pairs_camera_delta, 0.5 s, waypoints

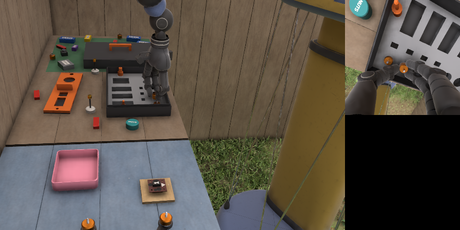R -58 -80 1207, -9 83 54, -49 -51 71, 13, tips 0 -18 176, 15 17 178, -15 16 179. Base. Camera 1412, 7 -85 -52

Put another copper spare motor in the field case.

position x=+0 y=+5 z=+3 grip=-13 thumb thumb_x=+0 thumb_y=+7 thumb_z=-3 index index_x=+0 index_y=-5 index_z=-2 middle middle_x=+0 middle_y=-7 middle_z=-2
